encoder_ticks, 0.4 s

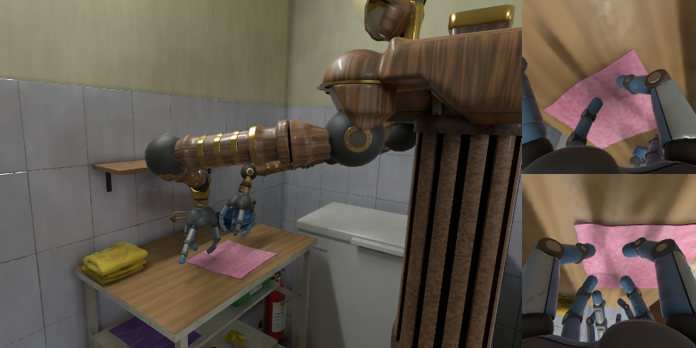R joints 43 76 -101 87 89 -63 -95, 742 -146 82, 3 33 -94, -74 64 20, 66, tips 0 -43 179, 43 0 179, 0 43 178, -43 0 179. L joints 27 84 -109 86 85 -68 -103, 726 72 75, 2 -5 -100, 96 28 0, 40, tips 0 30 179, 146 0 157, 0 -30 179, -143 0 160. Torso joints 384. Base. Camera -132 897 592, 56 -81 -17, -82 -58 3
2538,2911,898,3041,3061,1327,970,66,0,-43,179,43,0,179,0,43,178,-43,0,179,2356,3000,811,3032,3012,1274,880,40,0,30,179,146,0,157,0,-30,179,-143,0,160,384,0,0,2048

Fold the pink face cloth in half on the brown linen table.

2476,2895,924,2931,3097,1299,906,67,0,-44,179,43,0,179,0,43,178,-43,0,179,2329,2981,821,2939,3031,1264,723,40,0,29,179,145,0,158,0,-30,179,-147,0,156,384,0,0,2048
